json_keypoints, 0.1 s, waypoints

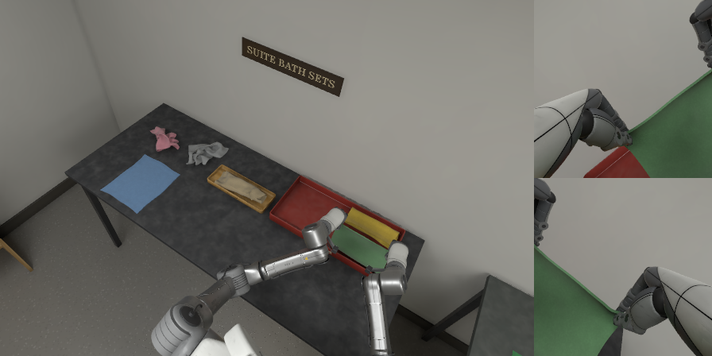R 824 -157 211, 50 7 -86, 85 11 51, 0, tips 17 40 135, 19 55 136, 7 49 68, -11 46 60. L 825 64 211, 50 -7 -86, -85 13 -50, 0, tips 17 -43 136, 18 -58 136, 7 -49 68, -11 -47 60. Base. Camera -39 -60 1433, 56 32 -77, 56 -83 6
{"right": {"points": [764.1, -165.8, 314.8, 815.7, -158.5, 206.3, 832.8, -156.2, 216.4], "thumb": [16.8, 40.3, 135.0], "index": [18.7, 55.0, 135.6], "middle": [6.7, 48.7, 67.5], "ring": [-10.8, 46.3, 60.0]}, "left": {"points": [765.4, 72.7, 314.7, 816.7, 65.8, 206.0, 833.8, 63.2, 216.1], "thumb": [17.2, -43.5, 135.7], "index": [18.4, -57.7, 136.3], "middle": [6.9, -48.8, 67.6], "ring": [-10.9, -46.9, 60.3]}, "base": [0.0, 0.0, 0.000]}

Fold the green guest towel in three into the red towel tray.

{"right": {"points": [781.8, -163.4, 306.6, 833.5, -156.2, 198.1, 850.8, -153.8, 208.4], "thumb": [19.5, 65.0, 125.4], "index": [22.4, 31.6, 124.6], "middle": [6.8, 48.3, 67.8], "ring": [-10.7, 45.2, 61.2]}, "left": {"points": [786.1, 70.8, 307.5, 837.5, 63.8, 198.8, 854.6, 61.3, 208.9], "thumb": [20.2, -70.2, 125.0], "index": [22.1, -32.1, 125.0], "middle": [6.9, -47.5, 68.7], "ring": [-10.9, -46.3, 60.4]}, "base": [-1.1, -0.3, 0.000]}
